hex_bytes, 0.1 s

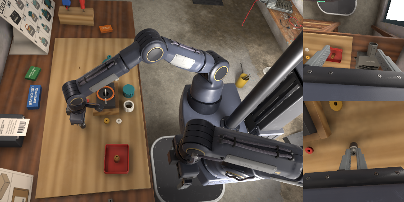R -184 948 465, 0 100 0, 0 0 -100, 12. L 170 714 215, 0 100 0, 12 0 -99, 110. Base. Camera 1013, 11 84 53, 99 -12 0

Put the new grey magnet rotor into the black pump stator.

8027F27AF800800800FFB800800800800800800000800800800
